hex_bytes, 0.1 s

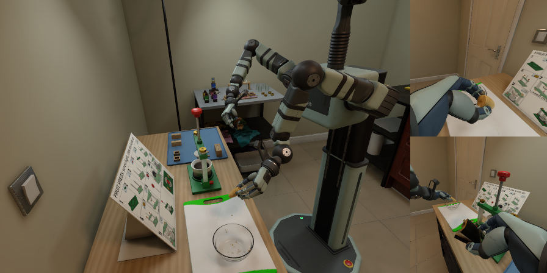R 109 470 1032, 36 73 -58, -80 -8 -60, 11, tips 13 23 105, 12 55 106, 6 38 53, -8 36 48. L 78 534 637, -85 52 6, 7 0 100, 22, tips 13 -22 104, 20 -56 106, 5 -57 105, -8 -34 53. Base. Camera 1529, -3 45 89, 100 7 0

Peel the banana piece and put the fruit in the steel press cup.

80583681B80A7FB809FFF8008008008008008008008008008008008007F27CE8267F97F97F5C288008008008008008008008008008008008007E47D87DE
